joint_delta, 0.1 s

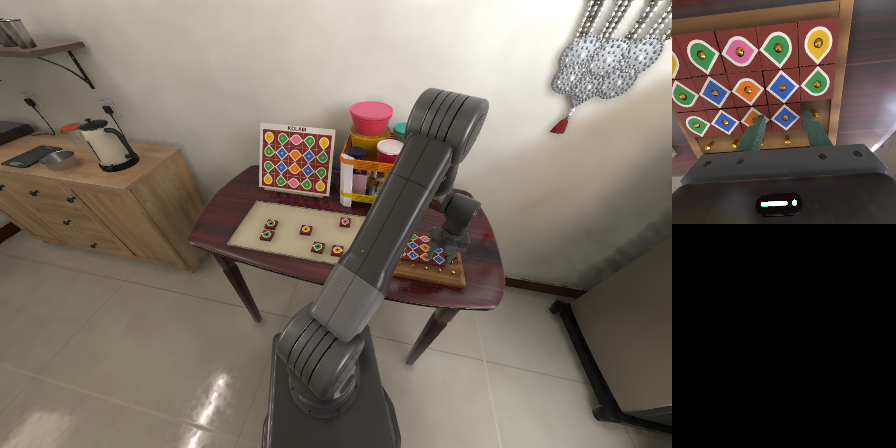R joints 47 54 82 0 44 -27, 379 -431 45, 0 0 -100, -33 -94 0, 54. Torso joints 470. Base. Camera -88 -12 733, 70 -8 -71, -11 -99 0

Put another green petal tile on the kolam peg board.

R497485504500511503500 B500500500
